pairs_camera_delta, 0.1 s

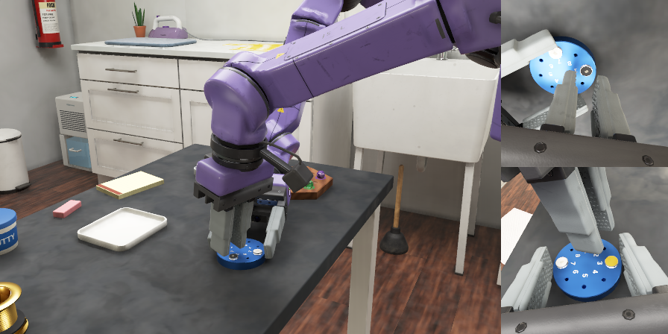R -12 106 679, -24 66 -71, -96 -8 25, 69. L -30 99 657, -11 89 44, -71 24 -66, 20. Camera 348, -1 -94 -33

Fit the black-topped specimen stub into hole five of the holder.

R: position x=+0 y=+0 z=+0 grip=-6 | L: position x=+0 y=+3 z=+1 rotation rx=+0.0 ry=-0.1 rz=+0.1
